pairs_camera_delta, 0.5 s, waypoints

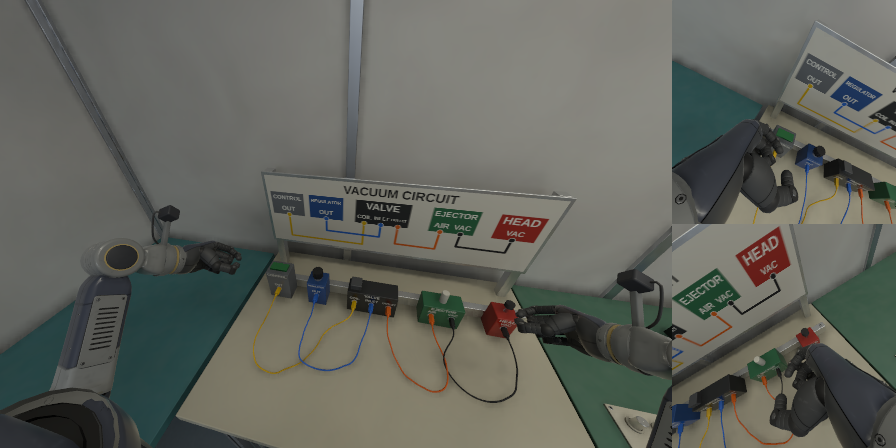R 380 204 479, -71 25 65, 67 -4 74, 15, tips 17 26 106, 18 68 107, 6 44 74, -10 40 66, -21 39 60. L -240 101 569, 81 43 40, 29 29 -91, 15, tips 17 -26 106, 17 -68 108, 6 -43 74, -10 -40 66, -21 -39 60. Base. Camera 682, 0 -82 -57

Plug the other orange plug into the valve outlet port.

R: position x=+44 y=-22 z=-25 rotation rx=+6.5 ry=-1.9 rz=-5.0 thumb thumb_x=+0 thumb_y=+0 thumb_z=+0 index index_x=+0 index_y=+0 index_z=+0 middle middle_x=+0 middle_y=+0 middle_z=+0 ring ring_x=+0 ring_y=+0 ring_z=+0 little little_x=+0 little_y=+0 little_z=+0 | L: position x=+1 y=+0 z=+0 grip=+1 thumb thumb_x=+0 thumb_y=+0 thumb_z=+0 index index_x=+0 index_y=+0 index_z=+0 middle middle_x=+0 middle_y=+0 middle_z=-1 little little_x=+0 little_y=+0 little_z=+0 | base forward=+0 left=+0 turn_left=+0.0
